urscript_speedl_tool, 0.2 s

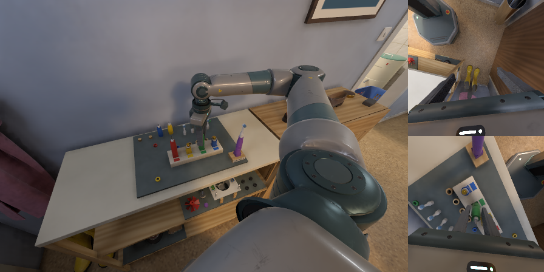R -9 502 491, 0 100 0, -30 0 -95, 34. L -634 341 -116, 0 100 0, -72 0 -70, 128. Base. Head -44 44. Camera 598, 0 70 72, 100 0 0

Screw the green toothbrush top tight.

speedl(in_tool([0.000, -0.002, 0.001, 0.00, 0.00, -0.02]), a=5) # right
rq_move(187) # right
speedl(in_tool([0.000, 0.000, 0.000, 0.00, 0.00, 0.00]), a=5) # left
rq_move(0) # left
set_base([0.000, 0.000, 0.00])
set_head([0.00, 0.00])
